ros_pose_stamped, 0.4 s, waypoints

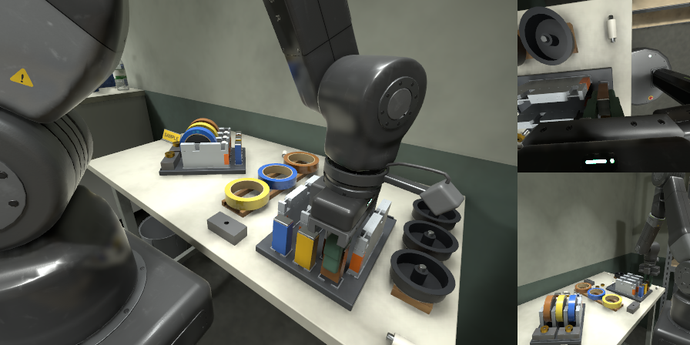R 293 -250 63, 0 0 -100, -99 13 0, 17. Base. Camera 21 -290 331, 75 47 -46, 54 -84 1
pose: {position: {x: 0.2932, y: -0.2502, z: 0.0631}, orientation: {x: -0.660, y: 0.752, z: 0.000, w: 0.000}}
gripper: {position: 0.0172}
base: {forward: 0.0000, left: 0.0000, turn_left: 0.000}

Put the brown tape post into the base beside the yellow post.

pose: {position: {x: 0.2922, y: -0.2500, z: 0.0454}, orientation: {x: -0.663, y: 0.748, z: -0.001, w: 0.001}}
gripper: {position: 0.0000}
base: {forward: -0.0003, left: 0.0003, turn_left: 0.000}
